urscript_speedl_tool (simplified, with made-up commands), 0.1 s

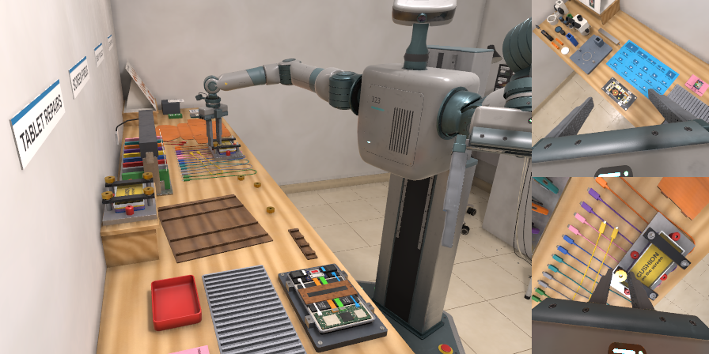R -227 542 1695, 0 100 0, 71 0 71, 36. L 294 258 395, -19 88 -44, -91 0 41, 128. Base. Camera 1361, 0 39 92, 100 -1 0

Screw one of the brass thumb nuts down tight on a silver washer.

right: speedl(in_tool([0.000, 0.000, 0.000, 0.00, 0.00, -1.15]), a=5)
right: rq_move(183)
left: speedl(in_tool([0.000, 0.000, 0.000, 0.00, 0.00, 0.00]), a=5)
left: rq_move(0)
set_base([0.000, 0.000, 0.00])
